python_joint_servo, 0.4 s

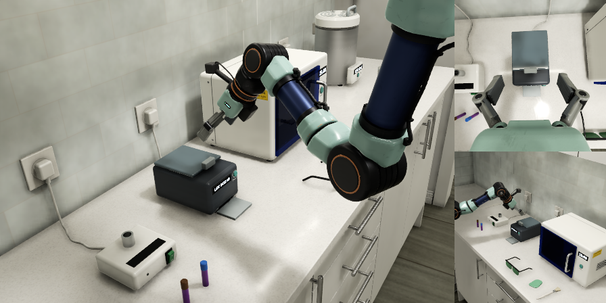R joints 0 7 112 15 -84 159, 492 62 214, 56 26 -79, 42 -91 0, 96. Torso joints 498. Base. Camera -365 502 649, 78 -43 -46, -50 -86 -5
arm.servo_j([-0.007, 0.123, 1.956, 0.257, -1.468, 2.774])
arm.gripper.move(0.096)
torso.move(0.498)
base.move(0.000, 0.000, 0.000)

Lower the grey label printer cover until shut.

finish()
